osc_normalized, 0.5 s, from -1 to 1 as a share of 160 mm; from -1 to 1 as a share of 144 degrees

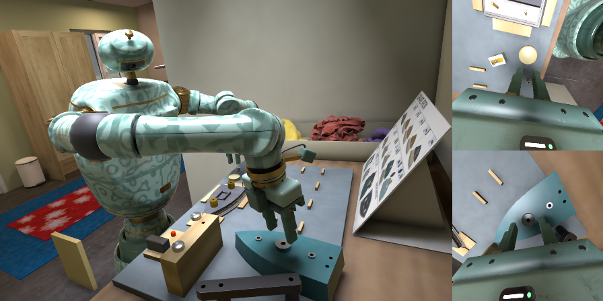R 681 -240 905, 8 15 -99, 87 -50 0, 44. L 391 139 884, 1 -1 -100, -100 4 -1, 22. Base. Camera 824 -659 1226, -48 82 -31, 88 46 -13

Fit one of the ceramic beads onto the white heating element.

[0.000, 0.000, 0.000, 0.000, 0.000, 0.000, 0.20, -0.065, 0.285, -0.112, -0.001, 0.001, 0.011, 0.60, 0.000, 0.000, 0.000]
